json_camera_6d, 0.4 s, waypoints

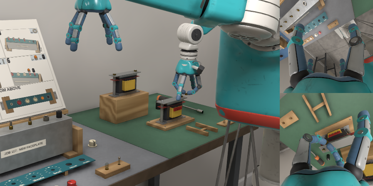R 164 5 1429, -3 97 25, -91 -13 39, 5, tips 0 -9 111, 88 0 115, 0 9 111, -89 0 115. L -113 -119 973, -3 97 25, 49 -20 85, 126, tips 0 73 123, 73 0 123, 0 -73 123, -73 0 123. Base. Camera 1324, 3 -97 -25
{"right": {"position": [0.164, 0.005, 1.429], "rotation": [-0.408, 0.219, -0.887, -0.913, -0.130, 0.388], "gripper": 0.005, "thumb": [0.000, -0.009, 0.111], "index": [0.088, 0.000, 0.115], "middle": [0.000, 0.009, 0.111], "ring": [-0.089, 0.000, 0.115]}, "left": {"position": [-0.113, -0.119, 0.973], "rotation": [-0.873, -0.151, 0.465, 0.487, -0.205, 0.849], "gripper": 0.126, "thumb": [0.000, 0.073, 0.123], "index": [0.073, 0.000, 0.123], "middle": [0.000, -0.073, 0.123], "ring": [-0.073, 0.000, 0.123]}, "base": [0.000, 0.000, 0.000]}

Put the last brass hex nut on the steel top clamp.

{"right": {"position": [0.092, -0.006, 1.406], "rotation": [-0.063, 0.254, -0.965, -0.997, -0.048, 0.053], "gripper": 0.001, "thumb": [0.000, -0.007, 0.110], "index": [0.088, 0.000, 0.115], "middle": [0.000, 0.007, 0.109], "ring": [-0.089, 0.000, 0.115]}, "left": {"position": [-0.113, -0.120, 0.972], "rotation": [-0.873, -0.151, 0.464, 0.487, -0.205, 0.849], "gripper": 0.126, "thumb": [0.000, 0.073, 0.123], "index": [0.073, 0.000, 0.123], "middle": [0.000, -0.073, 0.123], "ring": [-0.073, 0.000, 0.123]}, "base": [0.000, 0.000, 0.000]}
